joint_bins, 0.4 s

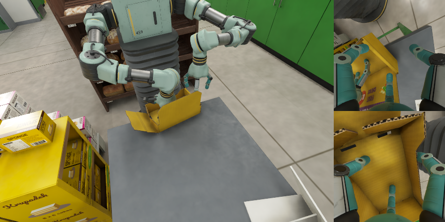R joints 83 12 -105 86 -114 99 81, 438 -36 24, -24 -10 -97, -77 62 12, 104, tips 0 -55 146, 58 32 146, -46 37 146. L joints 68 38 -72 118 -145 122 126, 423 144 95, 1 -6 -100, -2 100 -6, 97, tips 0 56 147, 49 -29 146, -48 -27 146. Torso joints 362. Base. Camera 1012 -132 640, -67 13 -73, 29 95 -10

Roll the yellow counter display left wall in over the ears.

128 128 128 128 128 128 128 185 128 128 128 128 128 128 128 128 128 117 129 132 128 122 123 142 173 128 128 128 128 128 128 128 128 128 128 128 128 128
